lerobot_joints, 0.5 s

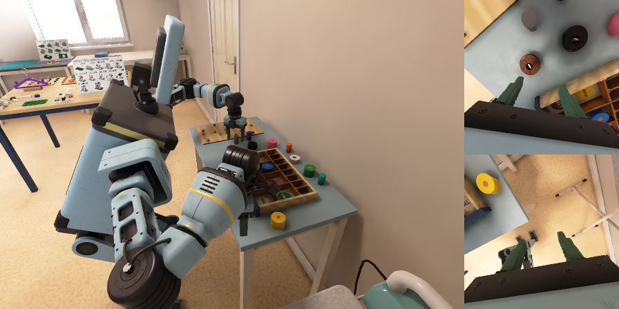R joints -48 94 101 128 103 -105 54, 362 -399 184, 1 0 -100, -18 -98 0, 63. L joints 129 47 -96 104 93 -87 105, 521 236 94, 1 -1 -100, 75 -67 1, 71. Torso joints 324. Base. Camera 222 -852 720, 21 81 -54, 97 -26 -2
{"right_j1.pos": -47.7, "right_j2.pos": 93.9, "right_j3.pos": 101.0, "right_j4.pos": 128.3, "right_j5.pos": 103.0, "right_j6.pos": -105.4, "right_j7.pos": 54.2, "right_grip.pos": 57, "left_j1.pos": 128.7, "left_j2.pos": 47.3, "left_j3.pos": -95.6, "left_j4.pos": 103.9, "left_j5.pos": 93.4, "left_j6.pos": -87.4, "left_j7.pos": 104.6, "left_grip.pos": 65, "t1.pos": 323.6, "forward.pos": 0.0, "left.pos": 0.0, "turn_left.pos": 0.0}

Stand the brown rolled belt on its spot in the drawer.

{"right_j1.pos": -47.9, "right_j2.pos": 93.9, "right_j3.pos": 100.8, "right_j4.pos": 128.4, "right_j5.pos": 102.8, "right_j6.pos": -105.2, "right_j7.pos": 54.2, "right_grip.pos": 57, "left_j1.pos": 124.5, "left_j2.pos": 53.8, "left_j3.pos": -98.2, "left_j4.pos": 107.2, "left_j5.pos": 89.2, "left_j6.pos": -83.1, "left_j7.pos": 100.8, "left_grip.pos": 65, "t1.pos": 324.8, "forward.pos": 0.0, "left.pos": 0.2, "turn_left.pos": 0.0}
